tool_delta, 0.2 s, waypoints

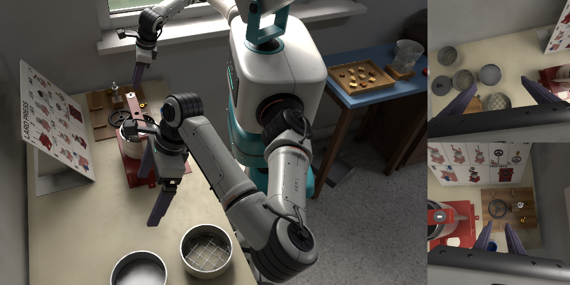R -257 810 1076, -30 95 2, -13 -6 99, 36. L -125 685 481, -33 94 -10, -29 0 96, 128. Base. Camera 997, 3 72 69, 100 -4 0

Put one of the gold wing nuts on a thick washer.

R485538549500490508500 L500500500500500500500 B500500500
